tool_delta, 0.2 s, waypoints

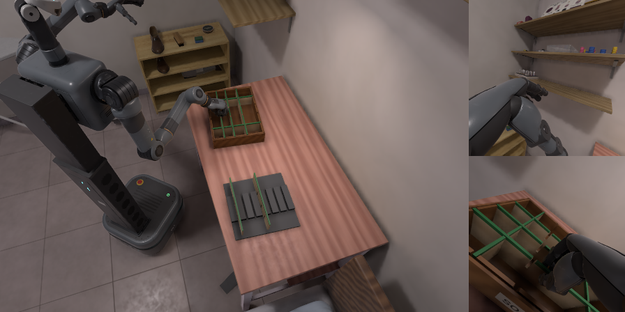R -95 1120 1063, 8 100 3, 97 -9 25, 5, tips 17 35 123, 24 57 125, 6 56 124, -14 43 57. L -472 689 1324, 84 54 5, -19 38 -91, 96, tips 17 13 122, 29 -106 123, 6 -107 125, -18 -107 121. Base. Camera 1187, -1 82 57, 100 2 0

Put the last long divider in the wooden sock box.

R500500499500500500505t500498500i500503500m500503500r500500500 L500500500 B500500500
